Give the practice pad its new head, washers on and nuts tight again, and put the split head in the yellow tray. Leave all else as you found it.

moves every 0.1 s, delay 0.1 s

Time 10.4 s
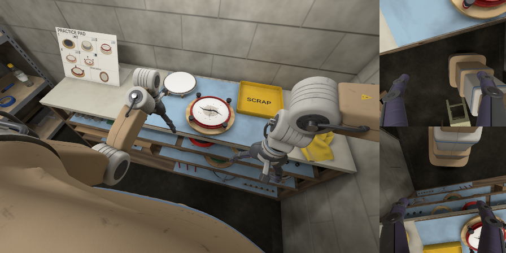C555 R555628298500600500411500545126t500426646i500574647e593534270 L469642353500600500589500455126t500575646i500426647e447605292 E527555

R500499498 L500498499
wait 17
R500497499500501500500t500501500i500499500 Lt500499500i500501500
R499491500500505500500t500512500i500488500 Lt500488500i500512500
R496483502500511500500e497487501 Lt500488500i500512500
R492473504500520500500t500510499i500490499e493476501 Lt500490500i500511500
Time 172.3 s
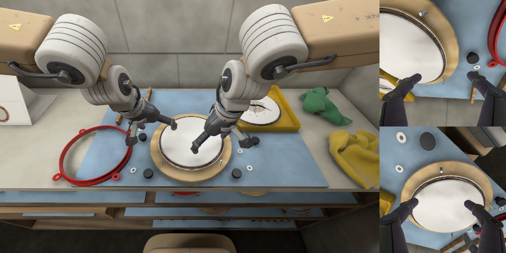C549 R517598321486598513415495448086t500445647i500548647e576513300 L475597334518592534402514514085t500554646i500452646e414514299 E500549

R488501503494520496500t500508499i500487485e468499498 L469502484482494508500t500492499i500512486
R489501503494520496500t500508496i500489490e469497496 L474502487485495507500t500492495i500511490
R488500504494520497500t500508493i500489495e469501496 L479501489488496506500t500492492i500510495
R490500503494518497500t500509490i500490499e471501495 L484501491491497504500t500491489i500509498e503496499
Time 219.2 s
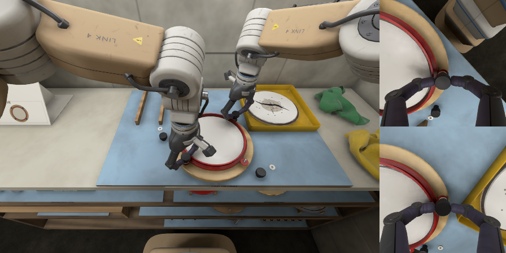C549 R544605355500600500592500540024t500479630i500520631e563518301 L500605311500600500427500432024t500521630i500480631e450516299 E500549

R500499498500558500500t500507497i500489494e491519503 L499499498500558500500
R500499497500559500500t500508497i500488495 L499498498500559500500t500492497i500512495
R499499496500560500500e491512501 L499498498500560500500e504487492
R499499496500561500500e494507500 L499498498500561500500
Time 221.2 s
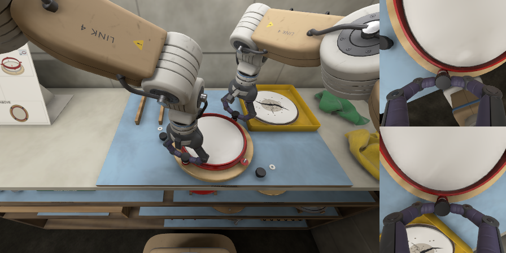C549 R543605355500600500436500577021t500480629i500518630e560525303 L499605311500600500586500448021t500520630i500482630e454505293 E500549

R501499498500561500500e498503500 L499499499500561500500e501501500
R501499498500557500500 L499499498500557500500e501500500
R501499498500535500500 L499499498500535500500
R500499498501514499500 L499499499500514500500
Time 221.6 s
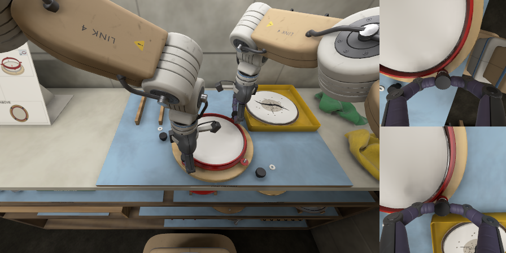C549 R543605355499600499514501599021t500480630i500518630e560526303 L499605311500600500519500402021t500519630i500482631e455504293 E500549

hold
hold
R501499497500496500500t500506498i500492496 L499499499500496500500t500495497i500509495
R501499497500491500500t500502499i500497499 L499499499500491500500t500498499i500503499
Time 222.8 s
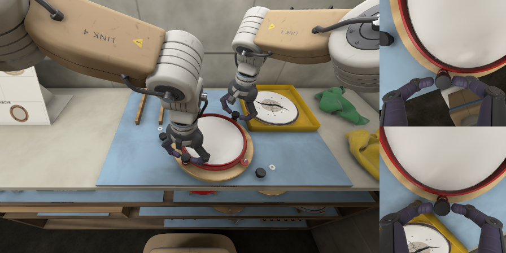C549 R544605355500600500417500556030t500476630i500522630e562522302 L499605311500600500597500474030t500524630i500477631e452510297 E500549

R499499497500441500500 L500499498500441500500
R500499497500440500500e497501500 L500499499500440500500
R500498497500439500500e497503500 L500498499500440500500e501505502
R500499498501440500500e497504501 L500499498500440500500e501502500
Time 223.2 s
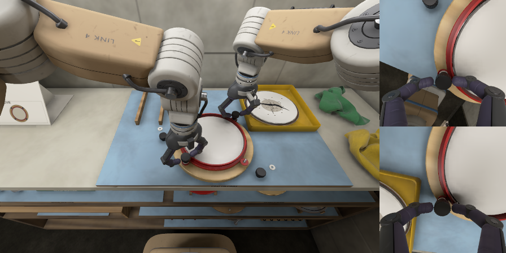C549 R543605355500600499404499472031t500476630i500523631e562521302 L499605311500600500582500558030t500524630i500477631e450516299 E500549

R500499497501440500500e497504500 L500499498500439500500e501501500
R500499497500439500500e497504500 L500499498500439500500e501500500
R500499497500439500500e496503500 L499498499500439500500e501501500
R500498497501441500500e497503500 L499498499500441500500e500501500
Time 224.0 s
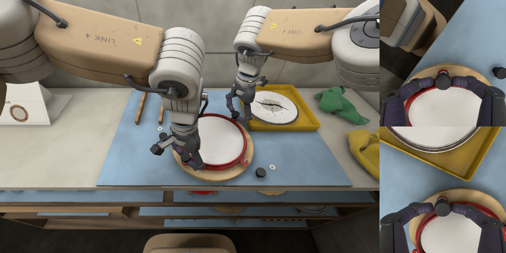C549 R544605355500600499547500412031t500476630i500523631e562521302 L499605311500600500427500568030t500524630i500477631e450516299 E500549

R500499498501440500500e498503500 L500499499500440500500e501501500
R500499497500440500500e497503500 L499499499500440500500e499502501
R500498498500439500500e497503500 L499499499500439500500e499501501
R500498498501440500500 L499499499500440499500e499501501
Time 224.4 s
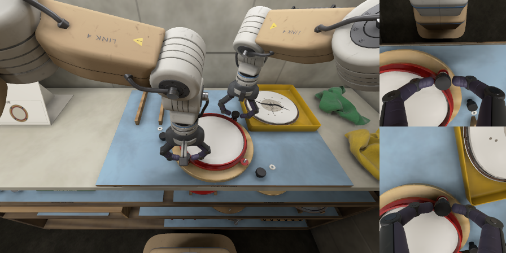C549 R544605355500600500598500480031t500476630i500523631e562521302 L499605311500600500401500487030t500524630i500477631e451516299 E500549

R500499498501439500500 L499498499500439500500e500502501
R500498498500445500500 L499498499500444500500
R500498498500465500500 L499499499500465500500
R500498499500487500500 L499499499500487500500
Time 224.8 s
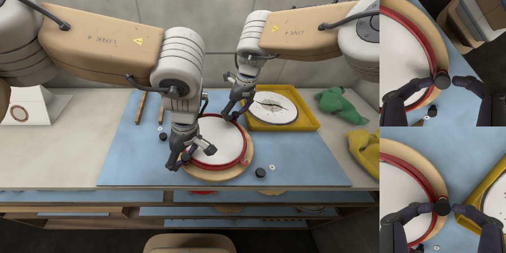C549 R544605355500600500581500559031t500476630i500523631e563518301 L499605311500600500443500418030t500524630i500477631e450517300 E500549

R500499498500498500500
hold
L500499499
Rt500506500i500495500 Lt500494500i500505500
hold
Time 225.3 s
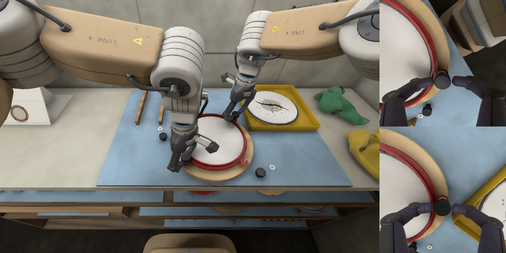C549 R544605355500600500578500563031t500476630i500523631e563517301 L499605311500600500447500415030t500524630i500477631e450518300 E500549

R500498499500503500500i500495500 L499499498501503500500i500505500
R500498499500512500500t500499500i500498499 L500499499501512500500t500501500i500502499e501495498
R500499498500524500500t500502498i500494497 L500499499500524500500t500498498i500507496
R500499498501540500500t500506496i500489494 L500499499500539500500t500495497i500511494
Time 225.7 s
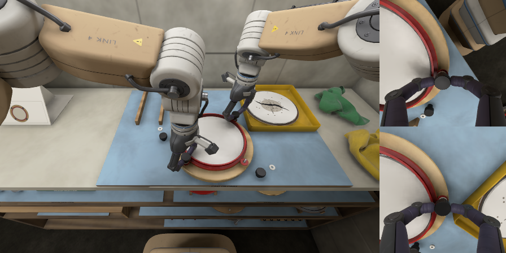C549 R544605355500600500582500557024t500479630i500520631e563518301 L499605311500600500440500420024t500520630i500480631e450517300 E500549

R500499498500553500500t500507496i500489494e496516504 L499499498500552500500t500493496i500512494
R500498498500559500500t500508497i500488495 L499498498500559500500t500492497i500512495
R499498497500561500500 L499498498499561500500e503487494
R499498497500560499500 L499498498499560500500
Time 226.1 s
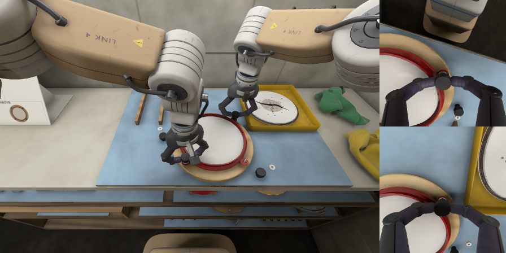C549 R544605355500600500599500489021t500480629i500518630e562522302 L500605311500600500402500478021t500520629i500482630e451513298 E500549

R500499497500560500500e492510500 L499498498500560500500
R500499497500559500500e496504499 L499499498500560499500
R500499497500559500500e497502499 L500499498500560500500
R500499497500561499500e495502499 L499498498500561500500
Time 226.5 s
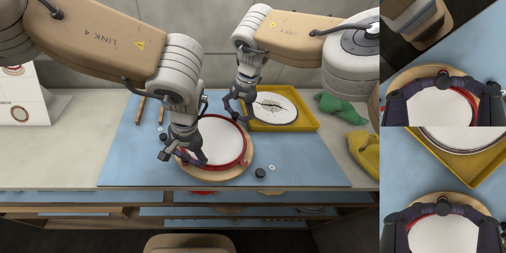C549 R544606355500600500554500416021t500481630i500518630e561526303 L499606311500600500422500562021t500520630i500482630e453508295 E500549

R500499497500560500500e495502499 L499499498500559500500e503495496
R499499497500561500500e495503500 L499499498500561500500e500501500
R499499498500560500500e496503500 L499499498500560500500e499503502
R499499498500560500500e495503500 L499499498500560499500
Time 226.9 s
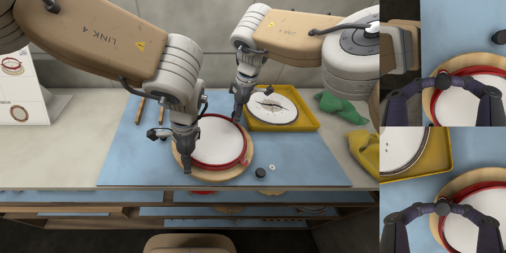C549 R544605355500600500478500402021t500481630i500518630e561525303 L499605311500600500488500599021t500520630i500482630e455505293 E500549

R500499498500560500500e496503500 L499499498500561499500e500501501
R500499498500561500500e496503500 L499499498500561500500e499503502
R500499498500560500500e496503500 L499499499500559500500e499505503
R500499498500560500500e497503500 L499499498500560500500e500502501
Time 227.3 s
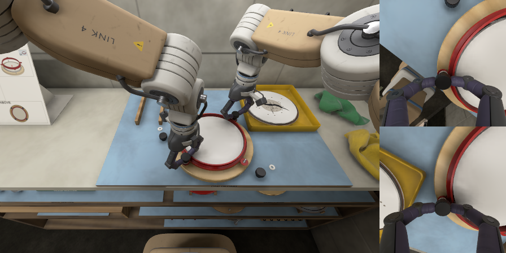C549 R543605355500600500406500466021t500481630i500518630e560525303 L499605311500600500578500563021t500520630i500482630e454505293 E500549

R500499498500560500500e497502500 L499499498500560500500e500502501
R500499498500560500500e497502500 L499499499500560500500e500502501
R500499498500561500500e497502500 L499499499500561500500e500502501
R500499498500561500500e497503500 L499499498500561500500e500501500
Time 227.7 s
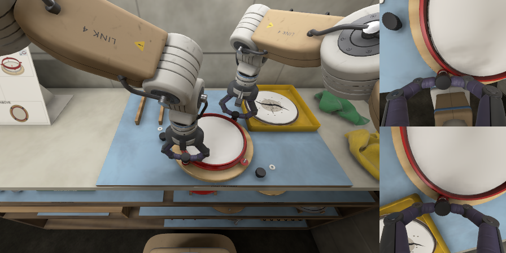C549 R543605355500600500414500551021t500480630i500518630e560525303 L499605311500600500598500480021t500520630i500482630e454505293 E500549

R500499498500561500500e498503500 L499499498500561500500e499502501
R500499498500562500500e497504501 L499499499500562499500
R500499498500555500500 L499499499500555499500e500501501
R500499498500536500500 L499499498501536500500
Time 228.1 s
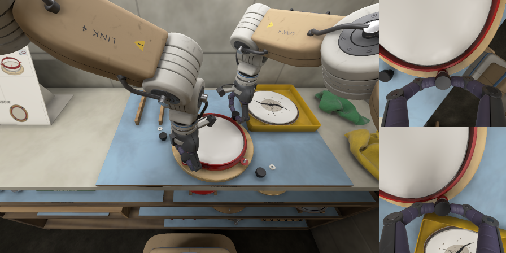C549 R543605355500600500487500599021t500480630i500518630e560525303 L499605311500600500545500411021t500520630i500482630e455504293 E500549

L499499499500512500500
R500499497501502500500 L499499499500502500500
hold
hold
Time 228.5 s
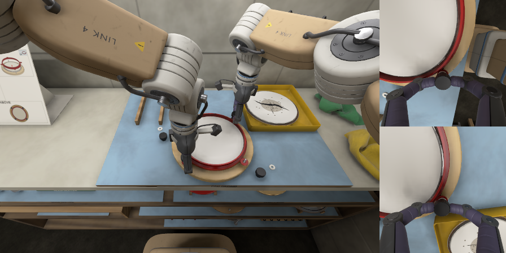C549 R544605355500600500519500598021t500480630i500517630e559527303 L499605311500600500514500401021t500519630i500482630e455505293 E500549

R500499498500496500500t500506497i500492496 L499499499500496500500t500494497i500509496
R500499498500492500500t500502499i500497499 L499499499500492500500t500498499i500503499
R500499497500484500500t500499500i500501500 L499499498500484500500t500501500i500499500
R500499497500475500500t500497500i500503500 L499499499500475500500t500503500i500497500
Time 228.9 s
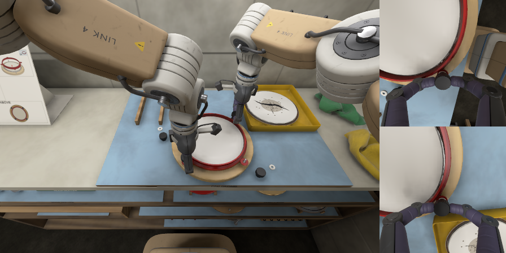C549 R544605355499600500516500599021t500479630i500517630e560527303 L499605311500600500518500402021t500520630i500481630e455505293 E500549

R500499497500460500500t500496500i500504500 L499499499500461500500t500504500i500497500
R500499497500447500500 L499499499501448500500
R500498497501442500500t500499500i500503500 L499499498501442500500
R500498497501441500500t500501500e500498499 L499498498500440500500i500499500
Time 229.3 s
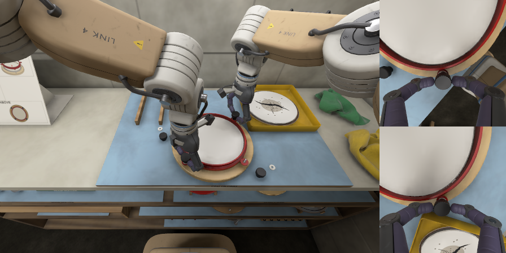C549 R544605355500600500459500591030t500475630i500521630e561524302 L499605311500600500568500427029t500524630i500478631e453508295 E500549

R500498497500441500500 L500498498500440500500
R499500497500441500500e496504500 L500499499500441500500
R499499497500439500500 L500499498500439500500
R500499497500440500500e496504500 L499499498500440500500
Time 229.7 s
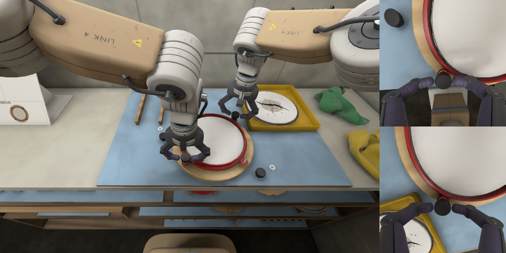C549 R543605355500600500404500526030t500476630i500523630e562522302 L499605311500600500600500507030t500524630i500477631e451513298 E500549

R500498497500439500500e496504500 L499499498500440500500e501506502
R500499498500440500500e497504501 L500499499500440500500e503500499
R501499497500440500500e497503500 L500499499500440501500e502501500
R501499497501440500500e497504501 L500499498500440500500e502501499
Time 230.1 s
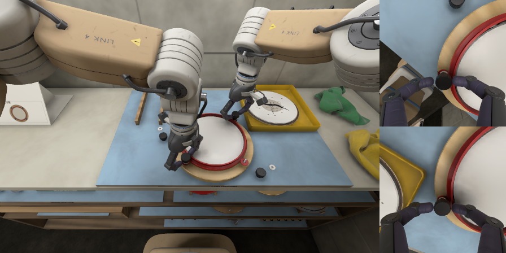C549 R543605355500600499413499451030t500476630i500523630e562522302 L499605311500600500567500574030t500524630i500477631e450516299 E500549

R500499498501441500500e497504501 L500499498500441500500e501502500
R500499497500440500500e497503500 L500499499500439500500e501501500
R500498498500440500500e497502500 L500499499500440500500e501500500
R500498498501441500500e497503500 L500498499500441500500e501501500
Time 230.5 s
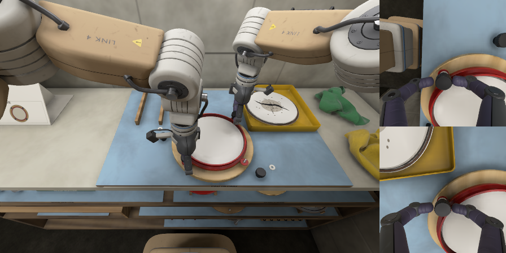C549 R544606355500600500494500400030t500476630i500523630e562522302 L499605311500600500473500596030t500524630i500477631e450516299 E500549

R500498498501440500500e497503500 L500498499500440500500e501500500
R501499497500440500500e497503500 L499499499500440500500e500503501
R500499498500440500500e497503500 L499499499500440500500e500502501
R500499498501440500500e497503500 L499499499500440500500e500501500
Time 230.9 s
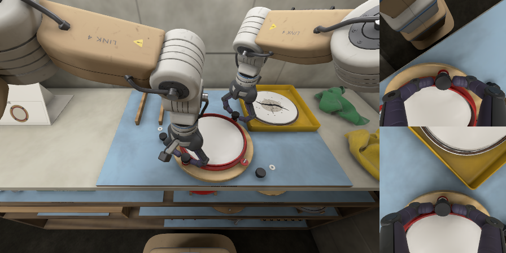C549 R544606355500600500565500424030t500476630i500523630e562522302 L500605311500600500414500551030t500524630i500477631e450516299 E500549

R500498498501440500500e498503500 L499499499500440500500e500500500
R500499498500440500500e497502500 L500499499500440500500e500500500
R500499498500440500500 L499498499500441500500e500503501
R500498498500444500500 L499498500500444500500
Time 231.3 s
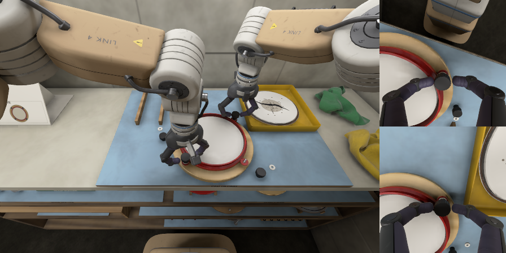C549 R544605355500600500599500513030t500476630i500523630e562522302 L499605311500600500411500455030t500524630i500477631e450516299 E500549

R500498498501465500500 L499499499500464500500
hold
hold
R500498498500500500500
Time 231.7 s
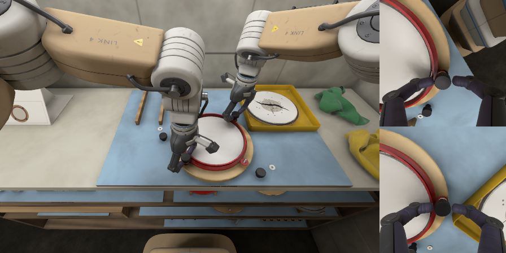C549 R544606355500600500578500563030t500476630i500523630e563518301 L499605311500600500447500415030t500524630i500477631e450518300 E500549

hold
hold
R500499498500501500500t500505500i500495500 Lt500494500i500505500
R500499498500503500500 L500499499501503500500
R500499498500512500500t500504500i500495500 L500499499501512500500i500505500
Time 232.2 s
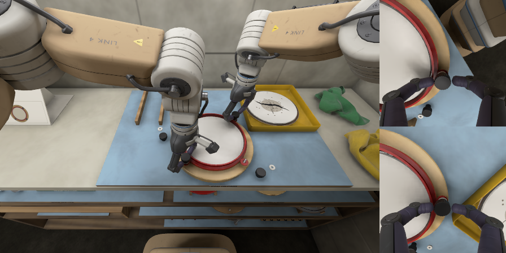C549 R544606355500600500578500563028t500477630i500522630e563518301 L499605311500600500447500415028t500523630i500478631e450518300 E500549

R500498498500524500500t500499500i500499500 L499498499500523500500t500500499i500503498e500494498
R500499498500540500500t500503498i500493497 L499499499500539500500t500496497i500510495
R500499498500553500500t500508496i500487493e493518503 L500499499500553500500t500491495i500516491e503489495
R500499497500558500500t500511494i500483490 L500499498500559500500t500490495i500517490
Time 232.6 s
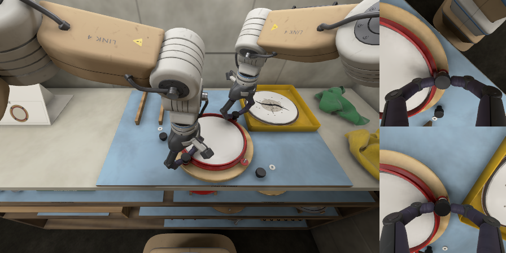C549 R544605355500600500595500531024t500479630i500519631e563520302 L499605311500600500421500439023t500520629i500481631e450516299 E500549

R500499496500560500500i500484491 L499498498500560500500t500489495i500518491
R500499496500560500500t500511495i500482491e492508500 L499498498500559500500e503489494
R499498496499561500500e493504500 L499498498500561500500
R499498496500559500500e495503499 L499498498500560500500
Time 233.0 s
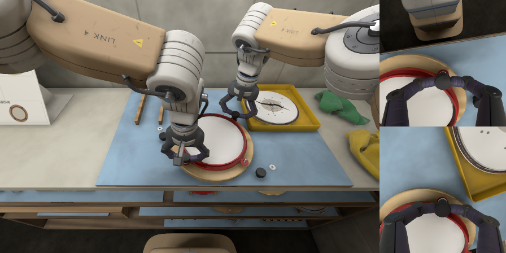C549 R544605355500600500584500446021t500481629i500518630e562525303 L499605311500600500403500523021t500519629i500482630e452511296 E500549

R499499497500559499500e494503501 L499499498500560500500
R499499497500561500500e495503498 L499499498500561500500
R499499497500561500500e496503500 L498498498500561500500e503495496
R499499497500561500500e496503500 L499499498500561500500e502500499
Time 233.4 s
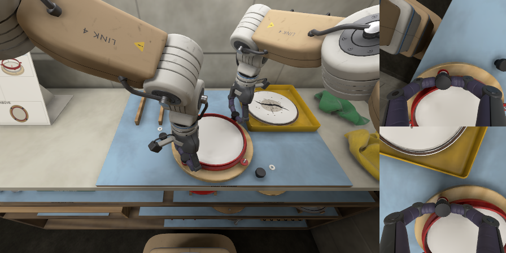C549 R544606355500600500513500401020t500481629i500518630e561526303 L499606311500600500456500590020t500520630i500482630e454506294 E500549

R499499498500560500500e495503500 L499499498500560500500e500501500
R498499498500561500500e495503500 L498499498500561500500e500501500
R499499498500560500500e495503500 L498499498500560500500e499502501
R499499498500559500500e495503500 L499499499500559500500e499502501
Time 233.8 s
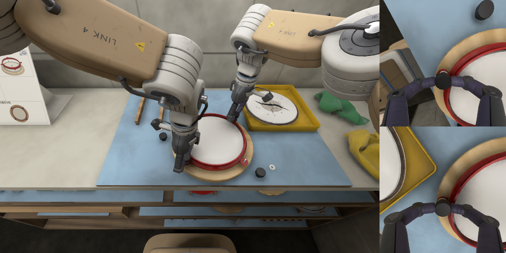C549 R544606355500600500429500429021t500481629i500518630e561526303 L499606311500600500544500590020t500520630i500483630e454505293 E500549

R499499499500561500500e495503500 L499499499500561500500e500501501
R499499499500560500500e496503500 L499499499500560500500e500501501
R500499499500560500500e496503500 L499499499500560500500e499502501
R500499499500560500500e496504500 L499499499500561500500
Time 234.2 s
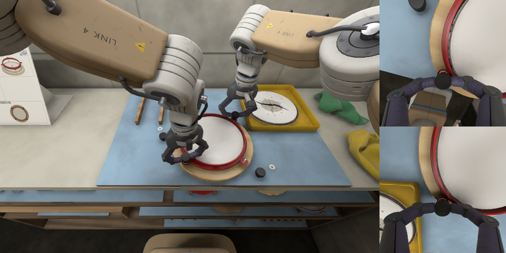C549 R543606355500600500401500510020t500481630i500518630e560526303 L499606311500600500597500523020t500520630i500482630e455505293 E500549

R500499499500560500500e498502500 L499499499500561500500e500500500
R501499499500560500500e499501500 L499499499500560500500e498504503
R501499499500560500500e499501500 L499499499500559500500e499503502
R501499498500561500500e498503500 L499499499500560500500e501500500
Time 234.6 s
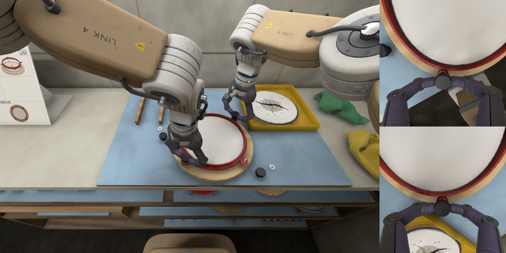C549 R543605355500600500445500584020t500480630i500517630e560526303 L499605311500600500579500438020t500520630i500482630e455505293 E500549

R501499498500557500500 L500499499500558500500e501499499
R501499498500535500500 L499499498500536500500
L499499498
R501499498501502500500
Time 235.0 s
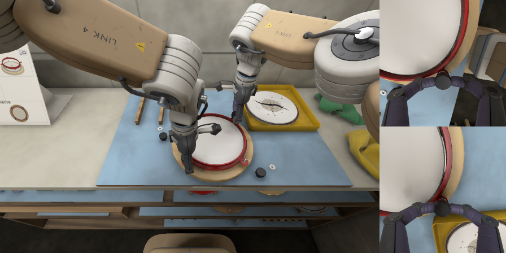C549 R543605355499600500517501599020t500480630i500517630e559527303 L499605311500600500516500401020t500519629i500482630e455504293 E500549

hold
hold
R500499497500500500500
hold
hold
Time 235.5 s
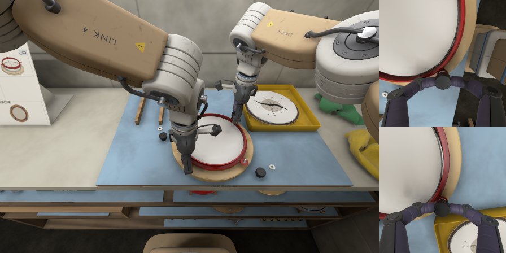C549 R543605355499600500519500598020t500480630i500517630e559527303 L499606311500600500514500401020t500519629i500482630e455504292 E500549

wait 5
Ri500484491 Li500517491
R501499497500499500500t500505498i500492497 L500499498500499500500t500495497i500509496
R502499497500496499500t500499500i500499500 L500499498500496500500t500501500i500501500
R502499497500491499500t500498500i500502500e501496500 L500499498500491499500t500503500i500498500
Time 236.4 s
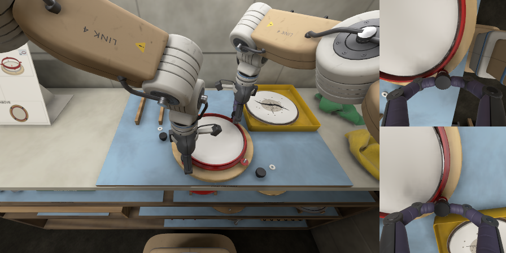C549 R543605355499600500517500599021t500479630i500517630e560527303 L499605311499600500516500401021t500520629i500481631e455504292 E500549

R501499497500485500500t500496500i500504500 L500499499500485499500t500504500i500497500
R501499497500470500500 L500499499500475500500
R500499497500456500500 L499499499500465500500t500501500
R500499497500451500500t500501500i500502500 L499499499501461500500i500499500
